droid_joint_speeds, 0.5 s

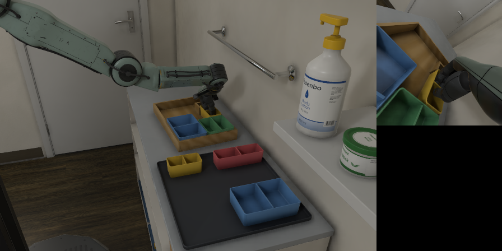R joints 1 48 36 43 -72 -104, 788 130 54, 28 6 -96, 2 100 7, 3, tips 20 44 148, 31 66 150, 8 66 150, -13 51 67. Torso joints 656. Base. Camera 226 -994 686, 33 81 -49, 92 -38 -1

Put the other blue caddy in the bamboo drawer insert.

[0.12, -0.24, 0.78, -0.10, -0.29, 0.48, 0.84, 0.000, -0.015, 0.000, 0.000, 0.018, 0.000, 0.000, 0.018, 0.000, 0.000, -0.005, 0.016, 0.000, 0.000, 0.000, 0.000]
